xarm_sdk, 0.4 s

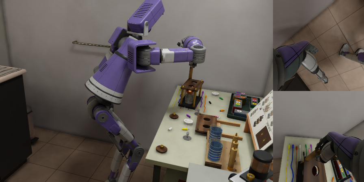R 575 27 1014, 0 0 -100, 97 25 0, 15, tips 11 29 124, 24 61 125, 6 56 125, -10 42 56. L 17 365 485, -53 -60 -59, -30 -52 80, 96, tips 15 12 123, 21 -106 124, 4 -106 125, -13 -107 122. Base. Camera -553 -1482 1512, 38 85 -37, 92 -39 5
right.set_servo_cartesian([575.0, 27.5, 1014.0, -179.8, 0.0, 104.4])
right.set_gripper_position(130)
right.move_thumb(11.2, 29.2, 124.0)
right.move_index(23.7, 61.4, 124.9)
right.move_middle(6.0, 56.3, 124.7)
right.move_ring(-9.8, 42.2, 56.3)
left.set_servo_cartesian([17.0, 365.0, 485.4, 126.7, 5.3, -37.3])
left.set_gripper_position(850)
left.move_thumb(15.0, 12.0, 123.1)
left.move_index(21.1, -105.7, 124.2)
left.move_middle(4.0, -106.2, 125.3)
left.move_ring(-12.5, -106.9, 121.5)
base.move(0.0, 0.0, 0.0)

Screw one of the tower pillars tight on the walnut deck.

right.set_servo_cartesian([574.9, 32.4, 1014.0, -180.0, 0.0, 64.6])
right.set_gripper_position(4)
right.move_thumb(20.2, 47.2, 119.0)
right.move_index(22.9, 54.7, 122.4)
right.move_middle(5.9, 50.9, 122.4)
right.move_ring(-9.8, 42.8, 55.6)
left.set_servo_cartesian([17.1, 365.5, 485.0, 126.6, 5.3, -37.3])
base.move(0.0, 0.1, 0.0)
